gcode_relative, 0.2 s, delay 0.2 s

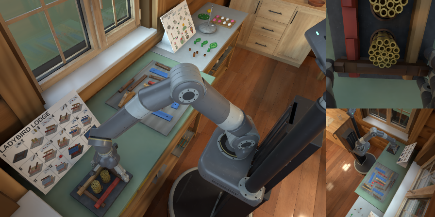R 511 341 56, 0 -1 -100, 100 -1 0, 152, tips 0 -92 176, 30 83 181, 0 92 178, -30 83 181. Base. Camera 104 614 1025, 31 -58 -75, -85 -52 4

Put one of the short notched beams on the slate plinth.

G91 G1 X1.0 Y-2.7 Z20.5
M100 (index) 0.0 2.1 -0.5
M100 (ring) 0.0 2.6 -0.5
